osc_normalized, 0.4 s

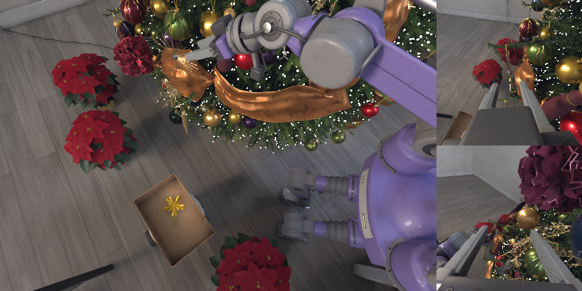R 392 -242 1286, 89 -13 -43, -8 -99 13, 80. L 626 -180 962, 70 -26 -66, -35 -94 0, 40. Camera 504 212 1356, 4 -38 -93, -97 -22 5

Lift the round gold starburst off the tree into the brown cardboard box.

[0.000, 0.000, 0.000, 0.000, 0.000, 0.000, -1.00, 0.096, -0.036, -0.093, 0.000, 0.000, 0.000, -0.01]
